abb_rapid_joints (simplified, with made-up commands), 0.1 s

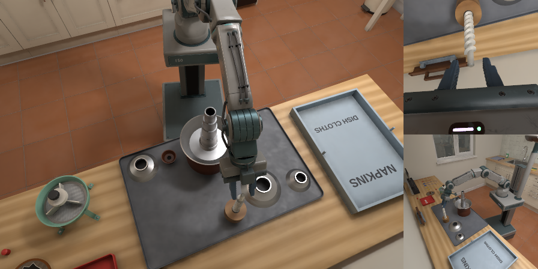R joints -10 52 -8 55 9 47 -5, 821 86 228, 43 5 -90, -12 99 0, 40. Torso joints 523. Camera 1014 -48 929, -48 5 -88, 9 100 0
MoveAbsJ [-10.0,52.3,-8.2,55.0,9.0,47.4,-4.7], v10, fine, tool0;
g_MoveTo 40.3;
Set_torso [523.1];

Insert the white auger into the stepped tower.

MoveAbsJ [-9.9,53.9,-8.1,53.7,9.1,47.1,-4.7], v80, fine, tool0;
